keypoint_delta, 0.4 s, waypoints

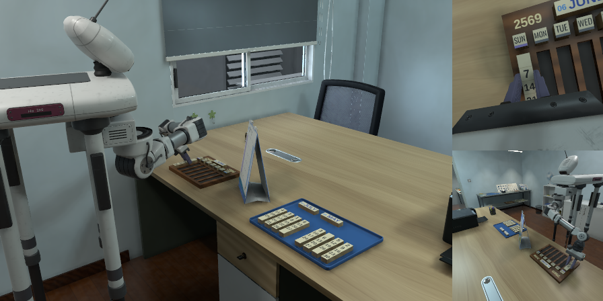R -217 772 2015, 38 88 28, 58 0 -81, 25. Base. Camera 1558, -1 34 94, 100 3 0

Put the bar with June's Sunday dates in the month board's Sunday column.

R500500500491500512509500488 B500500500
